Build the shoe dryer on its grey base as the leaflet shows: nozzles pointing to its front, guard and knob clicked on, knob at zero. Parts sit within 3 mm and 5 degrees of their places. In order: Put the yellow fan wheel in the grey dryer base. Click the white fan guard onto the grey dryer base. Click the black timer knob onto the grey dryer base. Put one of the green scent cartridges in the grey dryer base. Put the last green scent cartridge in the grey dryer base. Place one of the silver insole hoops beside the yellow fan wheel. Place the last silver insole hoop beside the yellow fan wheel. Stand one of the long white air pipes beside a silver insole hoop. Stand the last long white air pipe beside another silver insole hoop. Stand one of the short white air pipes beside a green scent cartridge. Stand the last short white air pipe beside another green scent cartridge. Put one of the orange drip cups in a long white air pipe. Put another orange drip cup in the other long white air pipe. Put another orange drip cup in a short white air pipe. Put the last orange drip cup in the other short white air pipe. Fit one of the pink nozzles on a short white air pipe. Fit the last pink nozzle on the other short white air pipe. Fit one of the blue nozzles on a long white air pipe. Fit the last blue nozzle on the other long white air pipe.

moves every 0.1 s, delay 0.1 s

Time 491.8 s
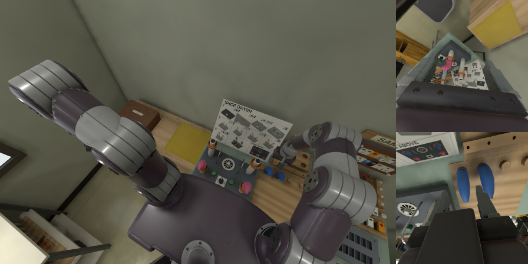C557 R611714332500600499589500455056e594595304 L429661331543590506486500599094e435551307

R500514499
R500504499501500500500
hold
hold
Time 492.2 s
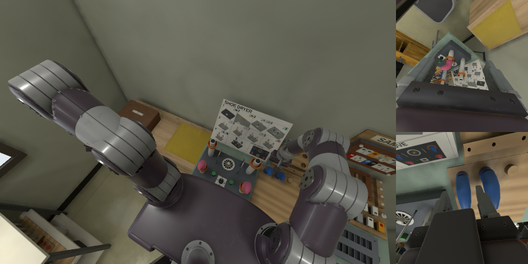C557 R611722332500600499589500455056e595602304 L429661331543590506486500599094e435551307

R501509498
R501519498
R501524498
R500526499
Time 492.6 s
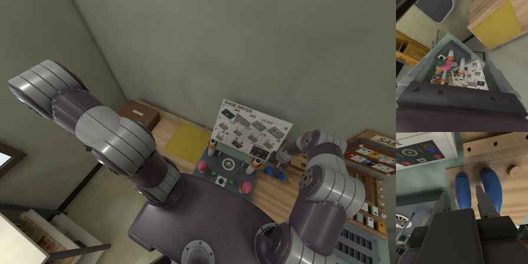C557 R611726331500600500589500455056e596606305 L429661331544590506486500599094e435551307

R500525499
R500521499
R500516498
R500512498
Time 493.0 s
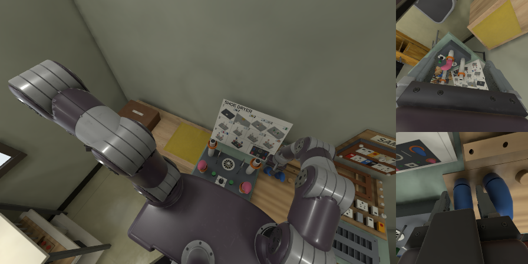C557 R611737331500600499589500455056e596617305 L429661331543590506486500599094e435551307

R500506499
hold
hold
R500499499500500500460
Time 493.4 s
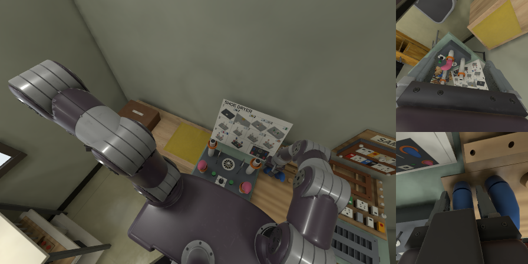C557 R611740331500600500589500455056e595620304 L429661331543590506486500599094e435551307

R500499499500500500460
R500500499500500500460
hold
hold
hold
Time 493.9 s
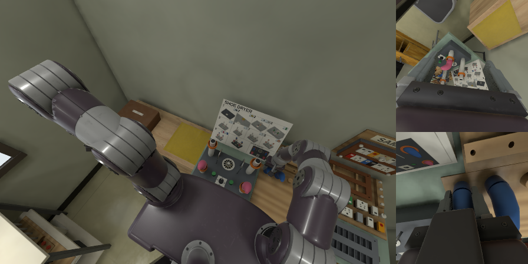C557 R611740331500600499589500455040e595620305 L429661331544590506486500599094e435551307

R500485499
R500470499
R498457501
R493450504
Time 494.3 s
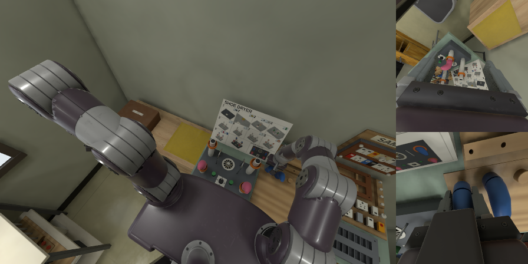C557 R610732331500600500589500455040e595614305 L429661331543590506486500599094e435551307

R487449509
R481452514499499501500
R475456519
R470461522500499501500
